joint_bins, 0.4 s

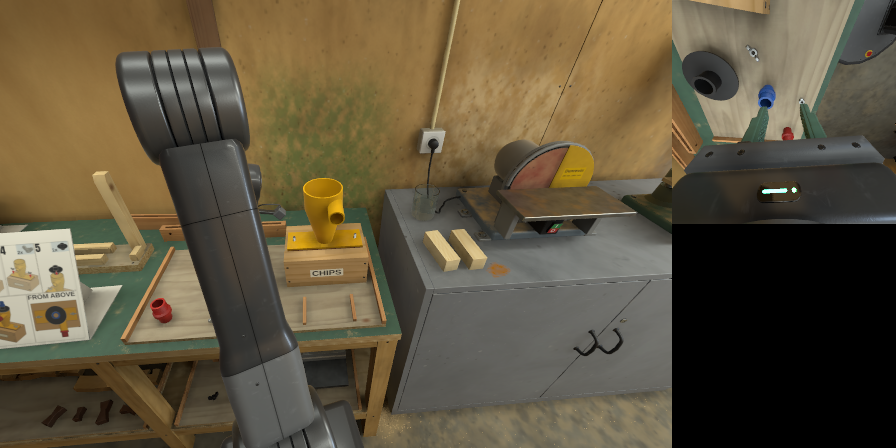R joints -8 32 88 14 59 -90, 532 51 188, -1 21 -98, -100 -1 0, 45. Torso joints 494. Base. Camera -85 -25 729, 76 -23 -61, -29 -96 0

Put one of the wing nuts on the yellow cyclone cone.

105 145 148 155 91 112 105 128 128 128 128
